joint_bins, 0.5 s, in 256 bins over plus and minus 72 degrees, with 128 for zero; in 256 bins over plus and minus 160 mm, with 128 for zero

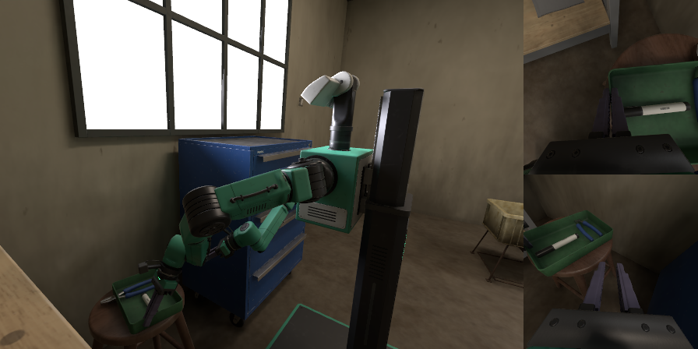R joints 56 3 -115 75 -10 -49 -77, 491 166 538, 72 39 -57, 48 -88 0, 20. L joints 74 58 -125 92 47 -60 -44, 449 416 479, 12 45 -88, 97 -26 0, 3. Torso joints 510. Camera -155 760 1071, 53 -82 -21, -84 -55 4

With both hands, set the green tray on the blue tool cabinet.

128 128 128 128 128 128 128 65 121 141 133 133 107 143 103 0 128
